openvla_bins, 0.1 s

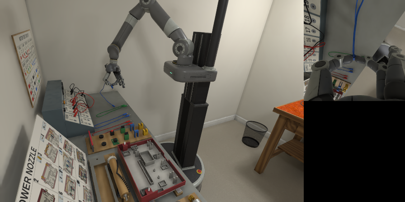R -319 -124 1276, -14 95 29, 68 -12 72, 4, tips 0 -16 158, 30 105 172, 0 11 161, -30 95 176. Base. Camera 609, 6 -90 -43

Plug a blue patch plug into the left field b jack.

124 124 127 136 121 139 0 128 128 128 128 128 128 128 128 128 128 128 128 128 128 128
